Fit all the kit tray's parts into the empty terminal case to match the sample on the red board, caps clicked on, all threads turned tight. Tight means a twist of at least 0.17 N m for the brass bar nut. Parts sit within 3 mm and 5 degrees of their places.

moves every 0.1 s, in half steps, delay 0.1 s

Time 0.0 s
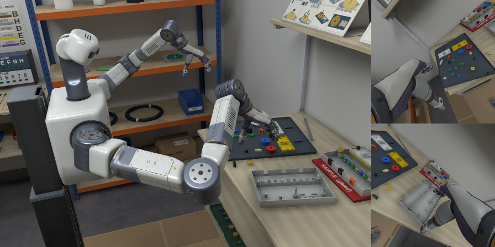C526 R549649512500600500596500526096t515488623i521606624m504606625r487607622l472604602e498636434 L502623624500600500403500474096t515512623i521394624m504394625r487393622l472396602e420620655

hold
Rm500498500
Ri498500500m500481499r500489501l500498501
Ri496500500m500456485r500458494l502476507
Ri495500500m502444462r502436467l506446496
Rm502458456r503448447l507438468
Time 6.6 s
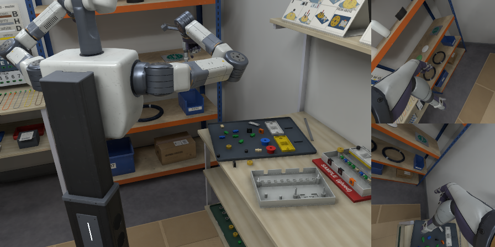C526 R494617659497600500526501596072t515488623i516605624m506543574r490540566l478539560e536604576 L375590674500600500474500403096t515512623i521394624m504394625r487393622l472396602e307587619

R464508507500504530500e498510501
R451510508500506541500e499512498
R443506509499508553500e500518496
R434502509495510565500e498524496
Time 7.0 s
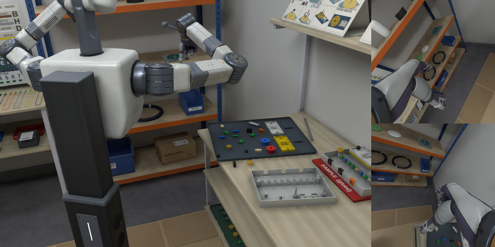C526 R486618660476597501529506596072t515488623i516605624m506543574r490540566l478539560e536605576 L375590674500600500474500403096t515512623i521394624m504394625r487393622l472396602e307587619

R429494511493514575500e497530497
R424482511489520585500e496534495
R427468512482522595500e494536496
R435452515475526604500e493540494
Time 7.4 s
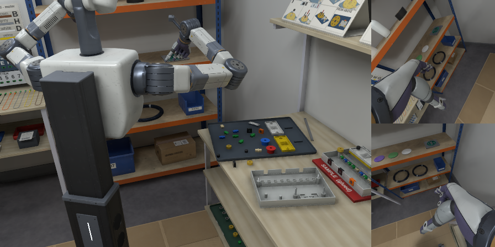C526 R470615662431572501530527591072t515488623i516605624m506543574r490540566l478539560e535611575 L375590674500600500474500403096t515512623i521394624m504394625r487393622l472396602e307587619

R450438520469530614500e494542492
R472424525461532621500e494544487
R500414535452534630500e494546485
R534412544444534638500e491550484
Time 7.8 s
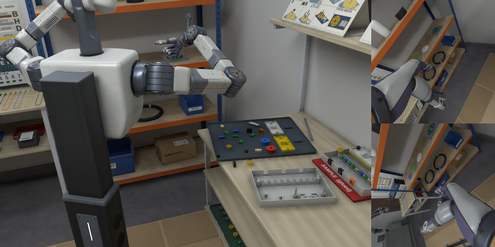C526 R460597668401492514505568573072t515488623i516605624m506543574r490540566l478539560e534621573 L375590674500600500474500403096t515512623i521394624m504394625r487393622l472396602e307587619

R568422551438532644500e489554481
R606440559432530651500e489554479
R641466565429526657500e488554477
R667502565428524660500e489552474
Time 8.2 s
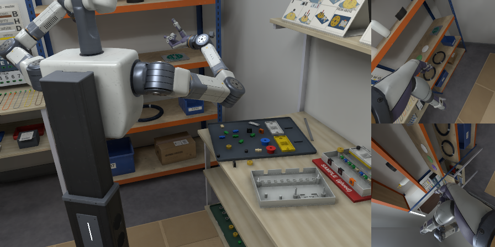C526 R480581680453427550442568545072t515488623i516605624m506543574r490540566l478539560e532630569 L375590674500600500474500403096t515512623i521394624m504394625r487393622l472396602e306587619

R687542561428522666500e487554471
R696586550431520667500
R697626537436522669500
R689660519442526669500
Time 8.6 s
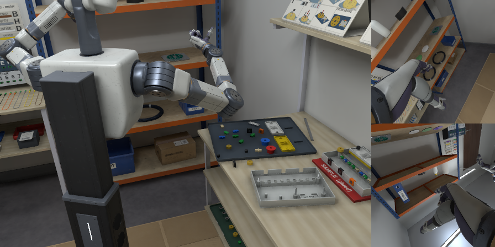C526 R516593691530448580407505538072t515488623i516605624m506543574r490540566l478539560e530637565 L375590674500600500474500403096t515512623i521394624m504394625r487393622l472396602e307587619

R675690496446532667500
R650698474453538653500
R627692456457544638500e494528470
R604676442460548620500e498518475
